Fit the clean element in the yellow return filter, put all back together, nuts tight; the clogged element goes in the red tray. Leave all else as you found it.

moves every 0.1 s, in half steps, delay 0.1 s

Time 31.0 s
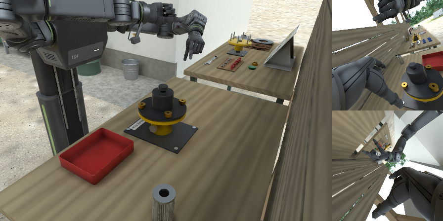C531 R513535445598509485515501599061t513489603i513589604m505537563r491534556l482533550e403522389 L524575478477589461486537592061t513511603i513411604m505463563r491467556l482468550e500569578

R428596407685600586500e444528475
R416604427667600578500e449528478
R406604446648598573500e452520484
R402598463627594568500
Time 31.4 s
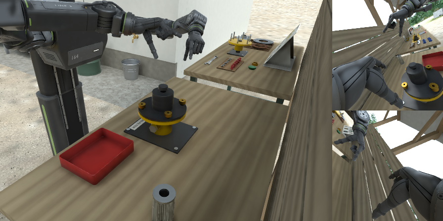C531 R501553428562577487577443530061t513489603i513589604m505537563r491534556l482533550e393527384 L524575478477589461486537592061t513511603i513411604m505463563r491467556l482468550e500569578

R401586477606588562500
R407572487587578555500
R420558495567566548500
R433544499548552538500
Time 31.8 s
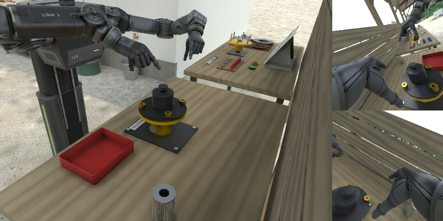C531 R484569423532592524587482455061t513489603i513589604m505537563r491534556l482533550e386531382 L524575478477589461486537592061t513511603i513411604m505463563r491467556l482468550e500569578

R452530502532536528500
R470516502517520517500
hold
R494500500503502503500
